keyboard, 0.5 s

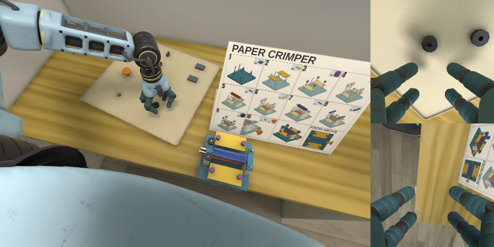R 411 296 79, 0 100 0, 9 0 100, 40, tips 19 -28 131, 19 28 131, -19 28 131, -19 -28 132. L -91 539 349, 4 100 -8, 87 0 50, 33, tips 19 25 131, 19 -25 131, -19 -25 131, -19 25 131. Base. Head 19 63. Camera 601, 0 89 45, 100 0 0

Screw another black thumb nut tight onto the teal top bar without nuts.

R> x1 L> a5 f3 w6 q4 x1
